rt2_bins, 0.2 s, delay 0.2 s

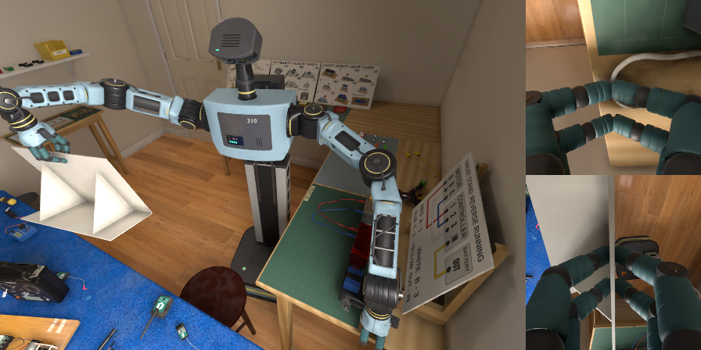R 406 -549 391, -17 0 -98, -98 0 17, 0, tips 19 -6 130, 19 6 130, -19 6 130, -19 -6 130. L 530 486 3, 4 13 -99, -96 28 0, 0, tips 19 4 110, 19 -7 109, -19 -5 111, -19 5 111. Base. Camera 853 318 800, -74 -27 -62, -28 96 -8

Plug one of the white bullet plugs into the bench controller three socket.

0 128 128 128 128 128 128 255 128 128 128 128 128 128 128 128 128 128 128 128 129 126 159 128 128 128 254 128 127 127 128 129 127 128 129 127 128 127 127 128 128 128
